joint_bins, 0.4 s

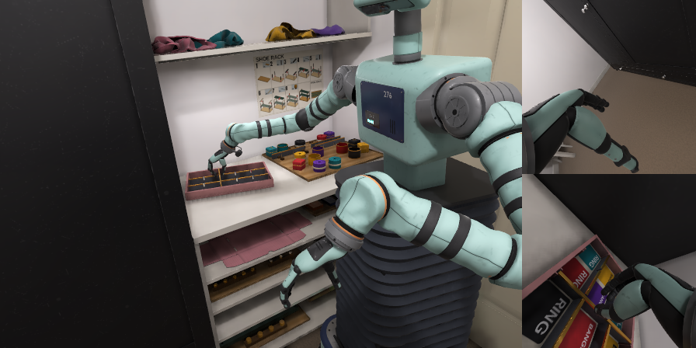R joints 14 56 -4 81 57 -62 26, 496 -547 66, -1 -17 -99, 99 -16 2, 16, tips 13 25 105, 17 53 105, 3 53 105. L joints 10 55 -7 130 68 -98 69, 417 309 163, 0 0 -100, -100 0 0, 81, tips 13 10 103, 18 -89 104, 3 -90 105. Torso joints 269. Base. Camera 575 722 590, -19 -90 -40, -97 24 -9

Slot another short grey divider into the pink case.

125 130 130 131 128 126 131 47 128 128 128 128 128 128 128 128 128 128 128 128 128 128 128 128 255 128 128 128 128 128 128 128 128 128 128 128 128 128
